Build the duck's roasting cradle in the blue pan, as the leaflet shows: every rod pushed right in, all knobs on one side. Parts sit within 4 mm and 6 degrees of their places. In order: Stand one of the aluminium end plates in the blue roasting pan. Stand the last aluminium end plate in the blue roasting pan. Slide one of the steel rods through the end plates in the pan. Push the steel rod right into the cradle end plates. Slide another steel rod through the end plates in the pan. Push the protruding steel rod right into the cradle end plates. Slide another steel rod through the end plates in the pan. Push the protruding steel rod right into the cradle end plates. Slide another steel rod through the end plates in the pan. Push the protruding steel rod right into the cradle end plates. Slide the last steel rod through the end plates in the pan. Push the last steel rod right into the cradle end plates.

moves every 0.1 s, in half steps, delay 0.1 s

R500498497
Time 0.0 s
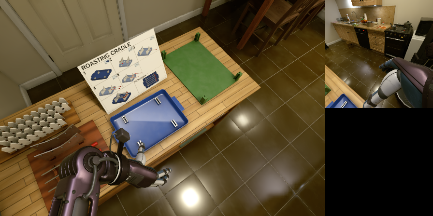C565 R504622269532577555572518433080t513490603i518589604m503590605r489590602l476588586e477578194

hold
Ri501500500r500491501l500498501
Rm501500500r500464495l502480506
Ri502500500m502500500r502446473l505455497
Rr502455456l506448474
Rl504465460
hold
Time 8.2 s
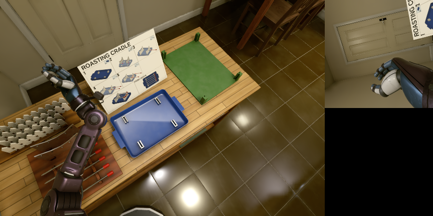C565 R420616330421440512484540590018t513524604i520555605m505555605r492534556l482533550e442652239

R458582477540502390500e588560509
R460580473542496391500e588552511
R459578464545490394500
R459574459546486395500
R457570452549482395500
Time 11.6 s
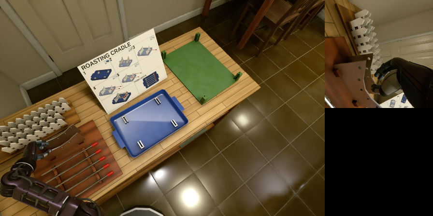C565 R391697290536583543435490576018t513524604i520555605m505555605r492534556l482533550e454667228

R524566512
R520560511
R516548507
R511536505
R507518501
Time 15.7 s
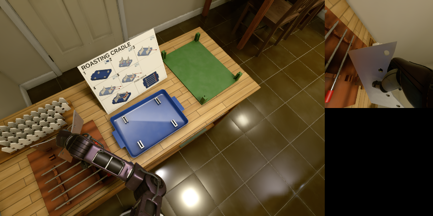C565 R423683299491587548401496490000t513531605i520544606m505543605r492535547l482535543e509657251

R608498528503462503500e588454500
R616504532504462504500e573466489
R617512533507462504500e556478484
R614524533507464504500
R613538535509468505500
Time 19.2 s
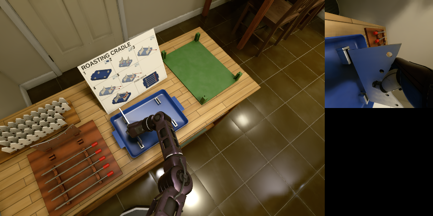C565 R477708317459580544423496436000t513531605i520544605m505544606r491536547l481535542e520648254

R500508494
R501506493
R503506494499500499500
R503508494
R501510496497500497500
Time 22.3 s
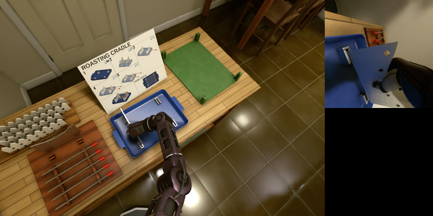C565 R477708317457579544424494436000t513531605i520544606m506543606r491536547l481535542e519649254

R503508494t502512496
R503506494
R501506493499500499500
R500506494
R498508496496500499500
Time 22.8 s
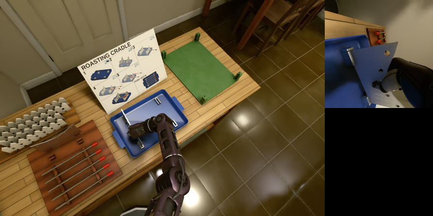C565 R477711316457579543423494436000t513531605i520544606m506543606r491536547l481535542e518650254

R499510499494500497500
R497510500494500495500
R497510500
R499510499497500497500
R499508499
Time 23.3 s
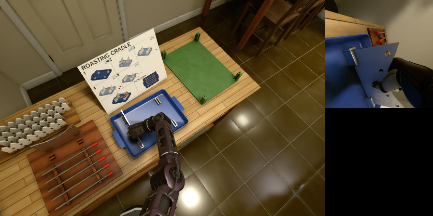C565 R477714317459582540423493436000t513531605i520544606m506543606r491536547l481535542e514650256

R499506499499500499500
R499502499
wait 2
Rt501509497i499496498m499495497
Rt500503499i500499499m500498499
Rt500499500i500501500m500501500
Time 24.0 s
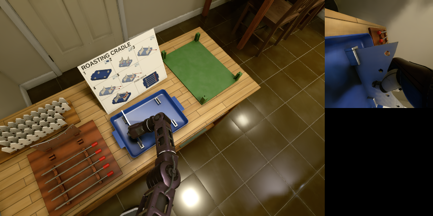C565 R477715317460582540423493436000t513531605i520544606m506543606r491536547l481535542e511649258

Rt500497500i500503500m500503500
Rt500495500i500505500m500505500
Rt500491500i500511500m500512500r500499503l500499503
Rt500495500i500509500m500510500
Rt499498500i500506500m500506500r500498506l501498505
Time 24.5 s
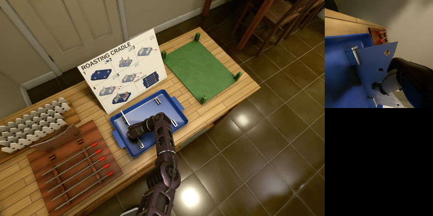C565 R477715317460582540423493436015t513524605i520552606m506551606r491535548l481535544e511649258

Rr500499503l500499502
Rl501498503
R498496496r500500502l501499502
R501476493l501499502
R504452490
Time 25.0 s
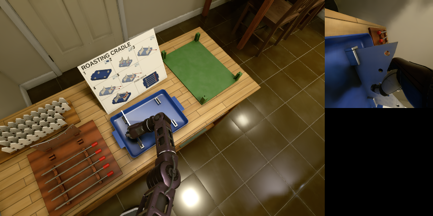C565 R477714317460583540423493436019t512524605i520555605m506555606r491534553l482532548e513649257

R505422483500502500500r500500502l500500501
R499402477501504499500e588466470
R477394472501510496500
R450400469503518491500
R416424470503526491500
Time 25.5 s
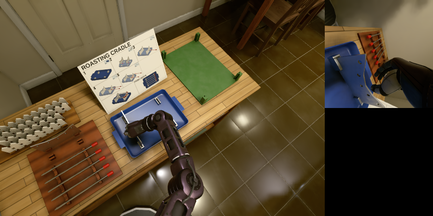C565 R476695313464583542420496440019t512524605i520555605m506555606r491534555l482532550e532642250

R392450472503530494500
R375474476503532497500e485476530
R371484477500534500500e467470546
R371490480497536503500e452472554
R376490483495538506500e438494546
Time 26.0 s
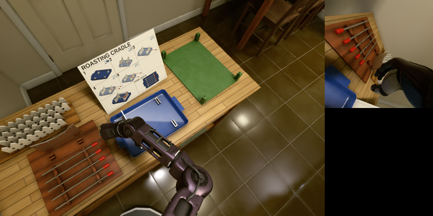C565 R450685307480584550407500462018t512524605i520555605m506555606r491534555l482532550e529635257

R385490485493540507500e427530528
R392490489495540509500e420564507
R404490492495542509500
R414492496495542509500
R423494497496542507500
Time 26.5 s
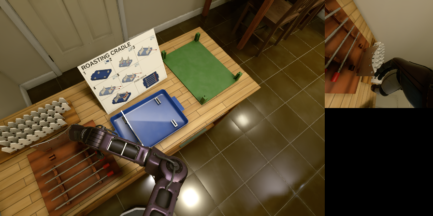C565 R425683305492586550400494495018t512524605i520555605m506555606r491534555l482532550e510648259

R429494497499544507500
R438494496502544507500
R443496496503544506500
R448498497504542504500
R448500497504542504500
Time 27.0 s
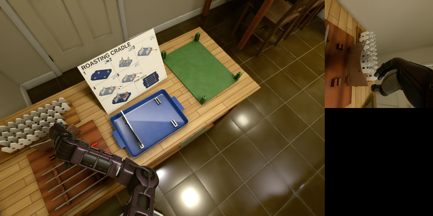C565 R411682304503586550404488527018t512524605i520555605m506555606r491534555l482532550e493659254

R443504496506542503500
R439510492504544501500
R433518487503542497500
R427528484503542494500
R430536481503536491500
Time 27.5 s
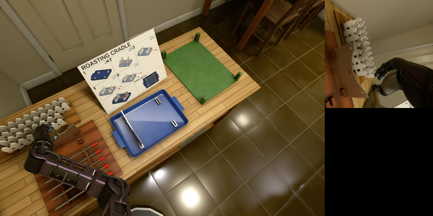C565 R396685303521585548422486561018t512524605i520555605m506555606r491534555l482532550e463663243

R436540478503530491500
R451534482501520493500
R467524485500514494500
R484514491
hold
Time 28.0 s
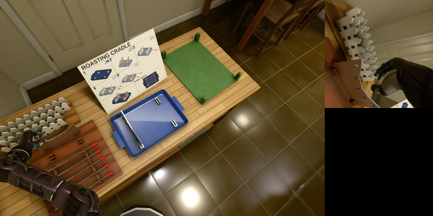C565 R384693300536583542435489575018t512524605i520555605m506555606r491534555l482532550e446657237

hold
hold
hold
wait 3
R504498498
hold
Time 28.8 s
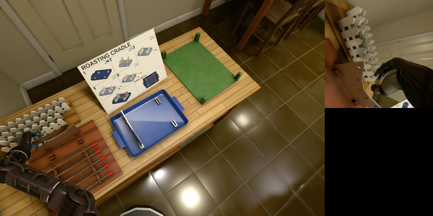C565 R384693299536583542435489575018t512524605i520555605m506555606r491534555l482532550e446657237

hold
R500498497
hold
R503508500
R507524504
R516542509
R520558514
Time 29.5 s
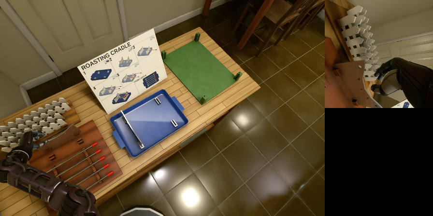C565 R385696300536583542435490575018t512524605i520555605m506555606r491534555l482532550e447657237

R523566513
R520564511
R517554508
R513540507
R509524503
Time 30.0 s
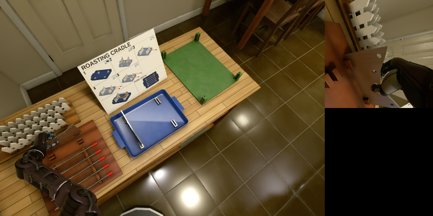C565 R389711304536583542435490576018t512524605i520555605m506555606r491534555l482532550e447657238

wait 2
R501498499
hold
R501498499
Rt500506500i500494500m499494500
hold
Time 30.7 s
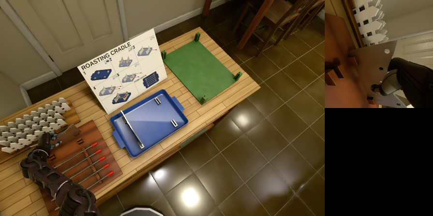C565 R390713304536583542435489575018t512524605i520555605m506555606r491534555l482532550e447657238

Rt500506500i500494500m500494500
Rt500506500i500494500m500494500
Rt500506500i500494500m500494500
Rt500506500i500494500m500494500
Rt500503499i499498499m500498499
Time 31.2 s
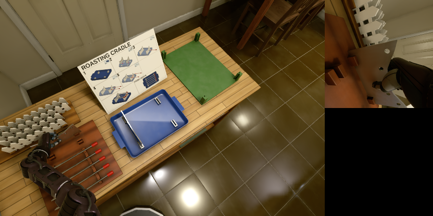C565 R390713304536583542435489575002t512532605i520546606m505546606r491534555l482532550e447657238

Rt501508497i499497498m500497497r500500499l500501499
Rt501512495i498495497m499495496r500500497l501500498
hold
R500494497t501512496i499494498m499494497l501501498
R500476497t501511496r500500498l501501498
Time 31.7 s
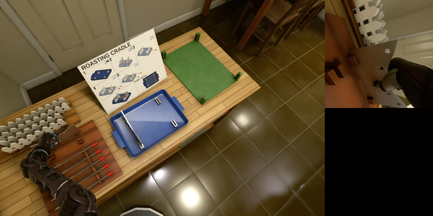C565 R390713304536583542435490575000t512533605i520546605m505545605r491534553l482532548e447657238

R501454499r500500498
R510426495501496499500
R521408492501490499500r500500498l500500498
R539404485501478499500
R557410480503466500500
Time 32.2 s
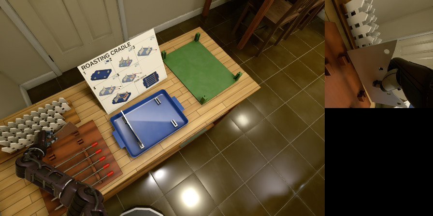C565 R392699303534583544432489572000t512533605i520545606m505545605r492534550l482533545e457662240

R569426474501460499500r500501498l500501498
R571440474503458497500
R569452474503458497500e616498535
R563458477503462497500
R552464480501468499500r500501499l500501500
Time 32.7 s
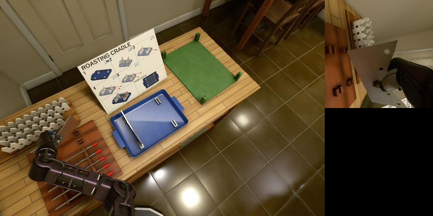C565 R407684298519582555412489546000t512533605i520545606m505545605r492535548l482534543e484665246

R541470483501476499500
R524482489500486500500
R510492495500494500500
hold
hold
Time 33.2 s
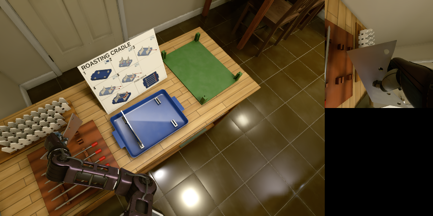C565 R414679296511581557406489533000t512533605i520545606m505545605r492536547l482535543e494663249

hold
B498499501
B494497505
B487494511
B480490518
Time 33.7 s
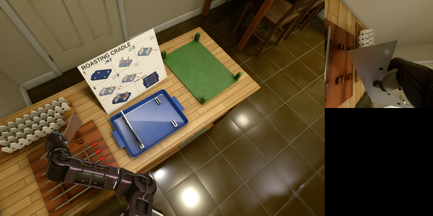C565 R414679295510581557406489532000t512533605i520545606m505545605r492536547l482535543e495663249

B473486524
B467483529
B461480533
B455477538
B451475543
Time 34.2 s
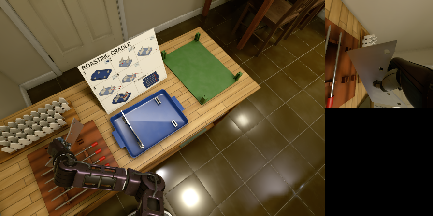C565 R418679290505581558403489524000t512533605i520545606m505545605r492536547l482535543e503663250

B447472547
B443470550
B439468553
B438467555
B436465556
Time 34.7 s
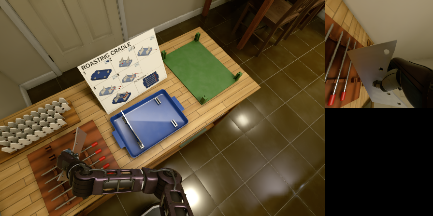C565 R428679279495581558401489506000t512533605i520545606m505545605r492536547l482535543e518663255

B435465557
B436465556
B436466556
B436466556
B439467554
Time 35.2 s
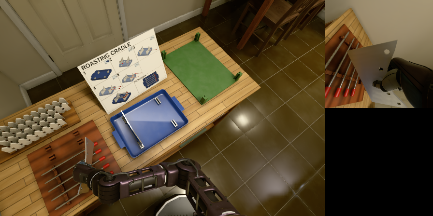C565 R444679268482581555402489484000t512533605i520545606m505545605r492536547l482535543e538663266

Rt500511496i498493498m500495498 B443469550
B446472548
B450474544
B454476540
B460479534
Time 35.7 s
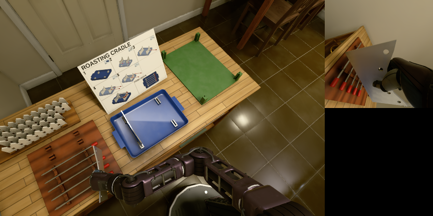C565 R457679262472581551406489467000t512533605i520545606m505546606r492536547l482535543e550663276

B466483530
B472486525
B479490519
B485493512
B492496506
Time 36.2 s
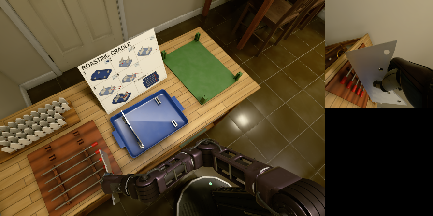C565 R465679260468581549410489459000t512533605i520545606m505546606r492536547l482535543e554663281

hold
hold
hold
hold
hold
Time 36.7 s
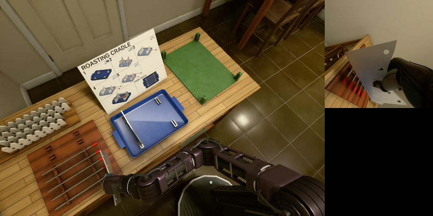C565 R465679260467581548410489458000t512533605i520545606m505546606r492536547l482535543e555663282

R516494521500498500500
R530490544
R545486569503496500500
R555486585503494500500
R562484597503492500500
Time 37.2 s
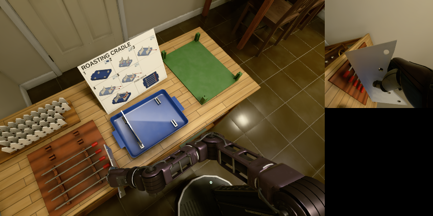C565 R470678267467581548411489456000t512533605i520545606m505546606r492536547l482535543e561661289

R564482601501494499500
R564480604503494500500
R563480603503494500500
R566482606503494500500
R565482603504494498500
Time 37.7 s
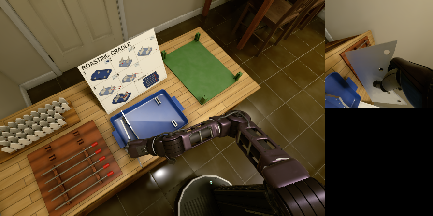C565 R486674294463580547414490450000t512533605i520545606m505546606r492536547l482535543e586646308

R566482606504494498500e584450521
R563480606504494498500e575468508
R563482606503494500500e566488494
R563482606503494500500e553508484
R564482604503494500500e538522478
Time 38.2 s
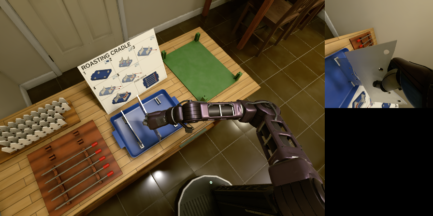C565 R502670320461580546417492445000t512533605i520545606m505546606r492536547l482535543e604639310

R564482601503494500500e522528477
R562484594503494500500e514516485
R558488582503494500500e510502495
R549492562e506502497
R540494543501498499500e498512493
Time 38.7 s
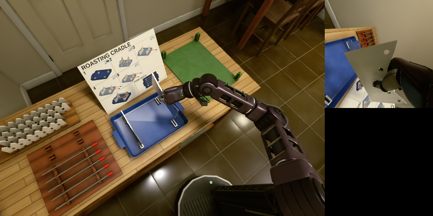C565 R517666343458579545420492441000t512533605i520545606m505546606r492536547l482535543e609643306

R523496519e496512493
Rt502511496i499494497m500494497
hold
hold
hold
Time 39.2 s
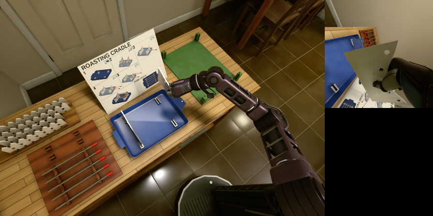C565 R521666348459579545420493440000t512533605i520544605m505545606r492536547l482535543e609644305

hold
R497498497
R496498496
hold
hold
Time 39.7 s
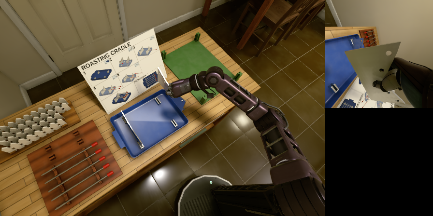C565 R521666348459579545420493440000t512533605i520544605m505545606r492536547l482535543e608644305

hold
hold
R498504496e499506501
R498516496e499520501
R500532497e499534501
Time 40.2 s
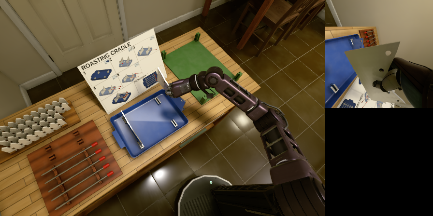C565 R520667347459579545420493440000t512533605i520544605m505545606r492536547l482535543e608646305

R500544497e497546500
R500556497e497552497
R498556496e497552497
R498550496e497548500
R498544496e499546501
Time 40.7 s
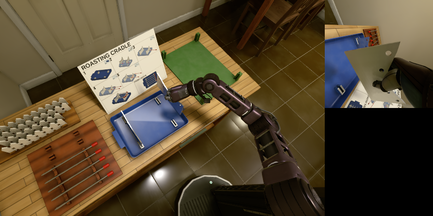C565 R520679348459579545420493440000t512533605i520544605m505545606r492536547l482535543e608657305

R500544497e499546501
R500544497e499546501
R500546497e497548500
R500544497e497546500
R500542497e499544501
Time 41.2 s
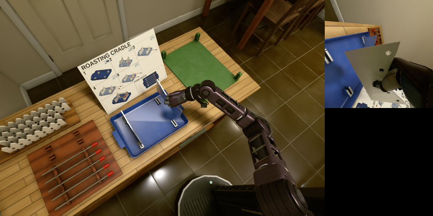C565 R520690348459579545420493440000t512533605i520544605m505545606r492536547l482535543e608669305

R500542497e499544501
R498542496e499544501
R497542497e497544503
R498536496e499544504
R500526497e499536504
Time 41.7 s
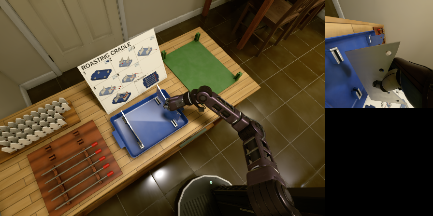C565 R520701347459579545420493440000t512533605i520544605m505545606r492536547l482535543e608680305

hold
Rt503512496i498495498
hold
hold
hold
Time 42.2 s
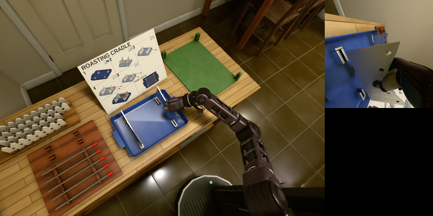C565 R520703347459579545420493440000t513533605i519545605m505545606r492536547l482535543e608682305

hold
R500502497
R498506496500502503500
R500510494500502506500
R500512494500502506500
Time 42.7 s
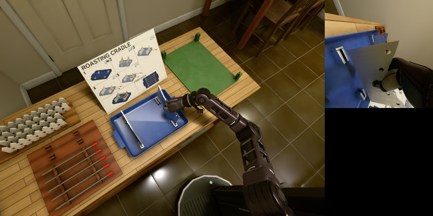C565 R520704347458579546420492441000t513533605i519545605m505545606r492536547l482535543e608683304

R500512494t501512496i499494498
R500512494500500503500
R500512494500500503500
R500512497
R500510497
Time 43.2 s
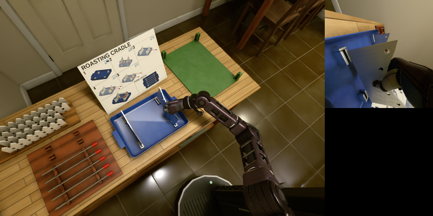C565 R520707347456577546420489441000t513533605i520545606m505545606r492536547l482535543e609685303

R500510497
R501510496
R503508494
R503510491
R501512493
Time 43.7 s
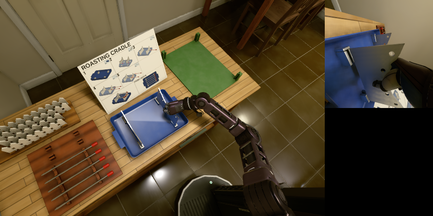C565 R521709346456577546420489441000t512533605i520545606m505545606r492536547l482535543e609687302

R499498499
hold
hold
hold
hold
